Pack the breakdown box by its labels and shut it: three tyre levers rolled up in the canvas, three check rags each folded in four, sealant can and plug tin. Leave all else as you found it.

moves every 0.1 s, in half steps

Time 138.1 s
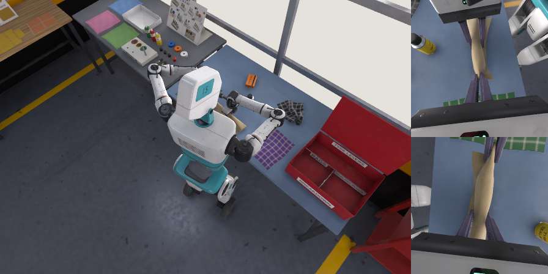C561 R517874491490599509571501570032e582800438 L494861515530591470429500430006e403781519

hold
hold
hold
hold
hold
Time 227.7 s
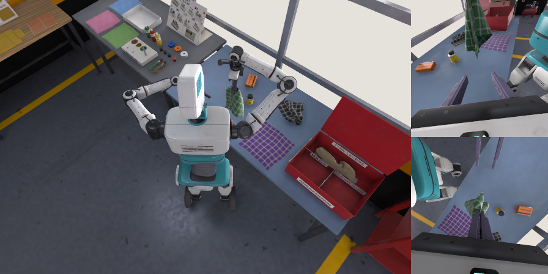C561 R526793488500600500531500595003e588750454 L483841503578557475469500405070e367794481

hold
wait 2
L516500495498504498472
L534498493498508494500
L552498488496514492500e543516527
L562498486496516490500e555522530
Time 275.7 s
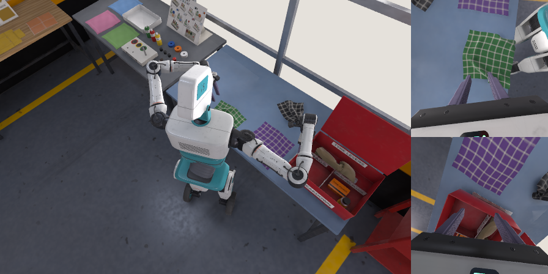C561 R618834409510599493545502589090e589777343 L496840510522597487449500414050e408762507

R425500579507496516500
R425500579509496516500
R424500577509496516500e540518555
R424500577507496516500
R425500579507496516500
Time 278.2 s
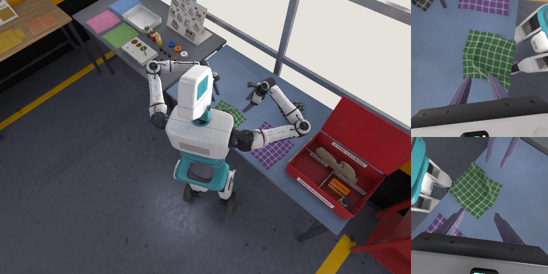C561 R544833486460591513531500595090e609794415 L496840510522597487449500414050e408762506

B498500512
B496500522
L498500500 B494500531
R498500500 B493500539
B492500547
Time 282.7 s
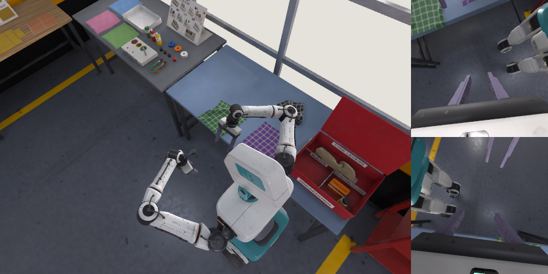C561 R503833413470591470430500571090e595794438 L460840382522597514553500415050e422762302

B488500500
B497500499
B501500494
B503500487
B503500481
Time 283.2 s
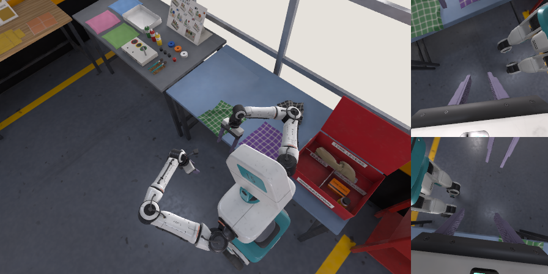C561 R507833413469591471432500573090e599794436 L463840383523597513550500414050e424762303

B503500474
L500500502 B504500467
R502500500 B505500461
B506500456
B507500450
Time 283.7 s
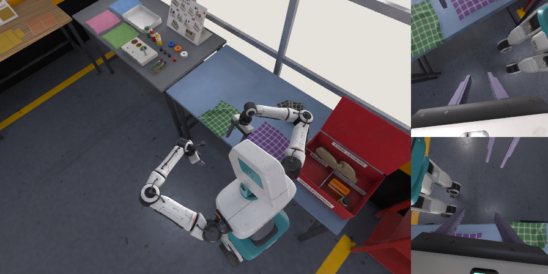C561 R519833418466591475441500581090e614794429 L471840394524597510539500408050e422762321

B508499444
B509499439
R502500502 L502500502 B510499435
B510500431
B510500427
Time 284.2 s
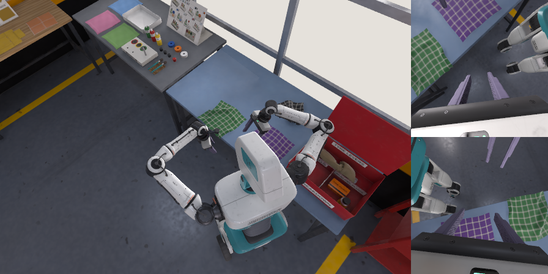C561 R546833426460591485465500594090e638794413 L493840416526597503513500401050e426762354

B511499424
B511499422
B512499420
B512499418
B512499417
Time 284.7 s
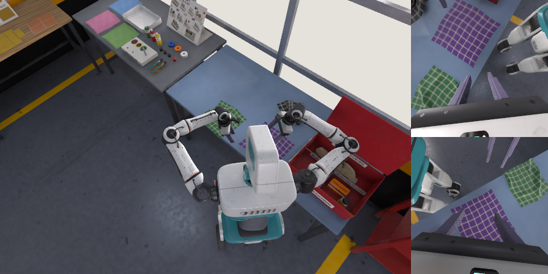C561 R577833426458591498495500600090e661794386 L524840432526597495483500402050e441762393

B512499417
B512499417
B512499418
B511499420
B511499422
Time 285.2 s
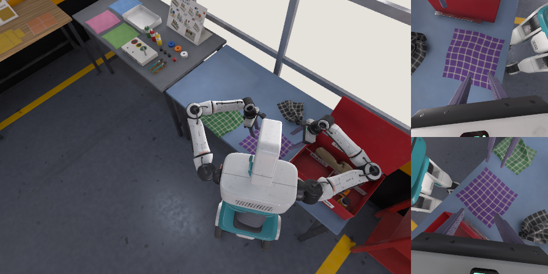C561 R608833415459591511526500596090e675794351 L559840438523597487453500412050e469762427

R500500498 B511499424
B511500426
B510500430
B509499435
B509499439
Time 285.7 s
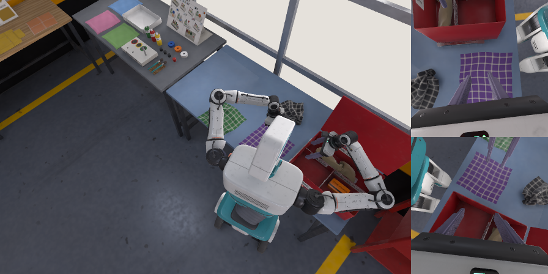C561 R629833401463591521549500587090e678794319 L587840434519597482433500426050e500762448

R500500500 B508500444
B507500449
L498500500 B507500455
R500500500 B506500461
B505500467
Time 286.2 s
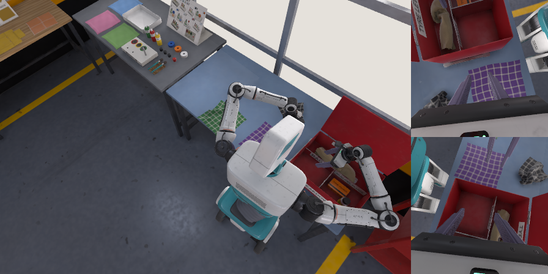C561 R643833386468591528566500575090e675794297 L609840427515597479419500441050e525762458

B504500474
L498500500 B503500480
R500500502 B502500487
R498500502 L498500502 B501500494
hold
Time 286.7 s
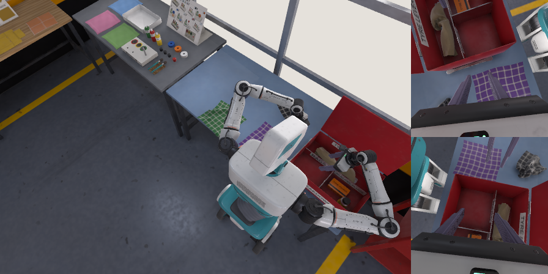C561 R646833381470591530570500572090e673794290 L614840424514597478416500446050e533762460

hold
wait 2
R500498500 L500498500
R500486500e500486500 L500486500e500486500
R500470500e500468500 L500470500e500468500
R500458500e500458500 L500458500e500458500
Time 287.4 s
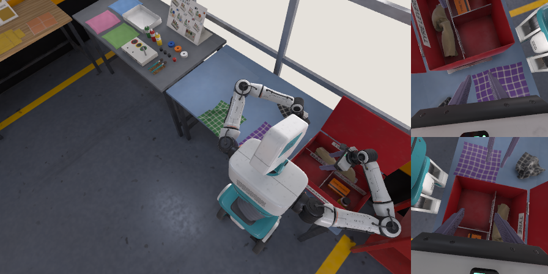C561 R646831381470591529570500572090e673790290 L614838424514597478416500445050e533759460

R500456500e500458500 L500456500e500458500
R500464500e500462500 L500464500e500462500
R500478500e500476498 L500478500e500476500
hold
hold
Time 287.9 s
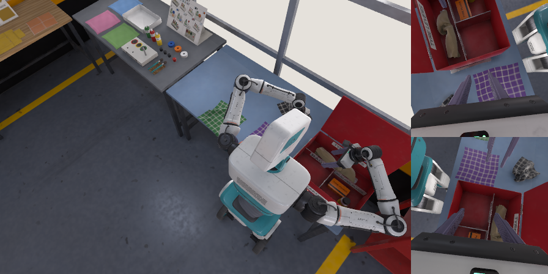C561 R646822381470591530570500572090e673782290 L614829424514597478416500445050e533751460

hold
hold
R492500500506500506510 L490512494504498502496
R484502501512500512500 L478526487508496506500
R476504501519500519500 L467538479512494510500
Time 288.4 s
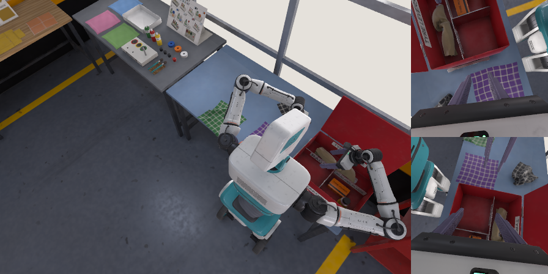C561 R643822381464587535570500572100e672783287 L610833423512598482417500444046e533750460

R470502501523502523500 L461546475516494511500
R468502499525502525500 L459550473516494513500e529482483
R468502499525500525500 L459552473516494511500
R468502501525500525500 L463556475514494510500
R470500501525502527500 L469558477510494510500
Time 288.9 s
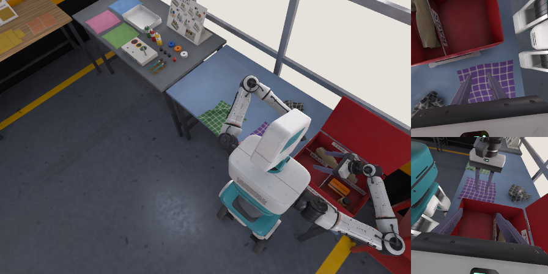C561 R635823382446565553570500571100e667785272 L600848416502600498421500439046e541747455

R470500499525502525500 L479562479506496506500
R472500499525502525500 L487566482e536522489
R474500499523500523500 L494564486502500502500e532526493
R476500499521500519500 L498556490e528530495
R480500499517500517500 L498544490e518524497
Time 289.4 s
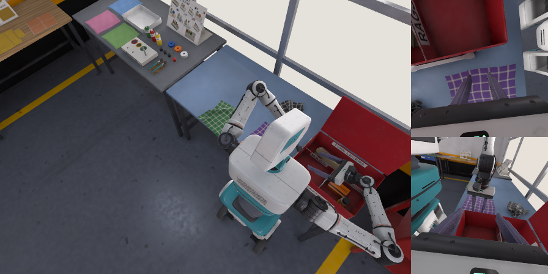C561 R627823381436540566571500570100e662785264 L597864412499600500422500438046e550754453

R486500498512500514500 L498532492e514520498
L500518496e506510500
R498500500 Le502504500
hold
hold
L500516502
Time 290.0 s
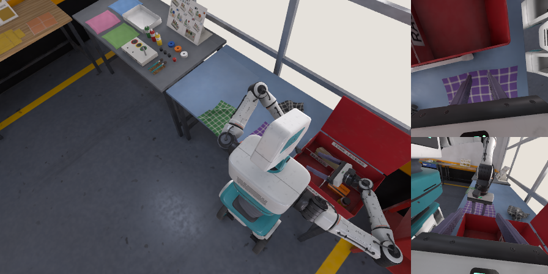C561 R626823381434534567571500570100e661786263 L597868411500600500422500438046e552757453

L500532502
L500538502
L498534502
L500520502
L498508502
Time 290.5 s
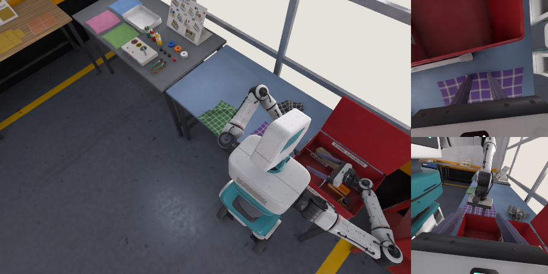C561 R626823381434534567571500570100e661786263 L597875411500600500422500438046e554762453

Le502496498
hold
L498508502500500500500
L498508502500500500493
hold
